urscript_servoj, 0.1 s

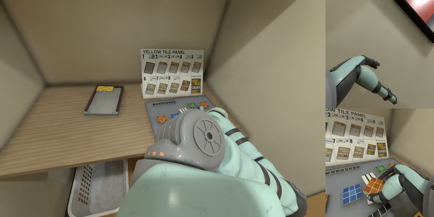R joints -58 5 58 121 53 -46 85, -27 -639 899, 59 -23 -77, -34 -94 1, 29, tips 13 10 105, 12 67 105, 5 36 55. L joints -31 20 -2 130 34 19 58, 347 286 990, 79 -59 17, -55 -80 -25, 81, tips 13 10 103, 18 -89 104, 3 -89 105. Torso joints 267. Base. Head -78 41. Camera 58 -83 1401, 9 -74 -67, -97 -21 10
servoj([-1.0120, 0.0840, 1.0188, 2.1074, 0.9237, -0.7945, 1.4793]) # right
rq_move(163) # right
set_thumb([0.013, 0.010, 0.105]) # right
set_index([0.012, 0.067, 0.105]) # right
set_middle([0.005, 0.036, 0.055]) # right
servoj([-0.5429, 0.3499, -0.0321, 2.2625, 0.5909, 0.3305, 1.0136]) # left
rq_move(0) # left
set_thumb([0.013, 0.010, 0.103]) # left
set_index([0.018, -0.089, 0.104]) # left
set_middle([0.003, -0.089, 0.105]) # left
set_torso([0.267])
set_base([0.000, 0.000, 0.0000])
set_head([-1.3602, 0.7154])

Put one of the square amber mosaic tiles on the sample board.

servoj([-0.9627, 0.1506, 1.0053, 2.1765, 0.8994, -0.9108, 1.5553]) # right
rq_move(209) # right
set_thumb([0.013, 0.024, 0.103]) # right
set_index([0.014, 0.052, 0.103]) # right
set_middle([0.005, 0.036, 0.054]) # right
servoj([-0.5440, 0.3508, -0.0327, 2.2626, 0.5900, 0.3323, 1.0136]) # left
set_base([0.000, 0.000, 0.0005])
set_head([-1.3589, 0.7157])
